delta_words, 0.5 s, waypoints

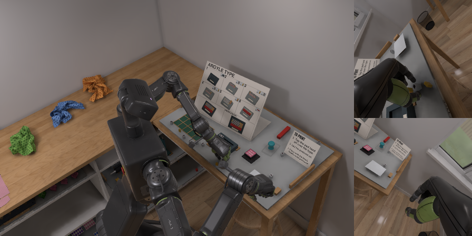R 173 1120 769, 0 100 0, 79 0 61, 5, tips 15 32 125, 15 62 126, 7 43 74, -10 40 66, -22 39 60. L 78 1400 1189, 14 98 13, -71 1 70, 12, tips 15 -28 125, 15 -66 126, 6 -43 75, -10 -40 65, -21 -39 59. Base. Camera 1438, -7 67 73, 99 11 0

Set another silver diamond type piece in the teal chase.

R right 0t499500500i500501500m500500500r500500500l500500500 L right 0 close 12t500492500i500510500m500500500r500500500l500500499
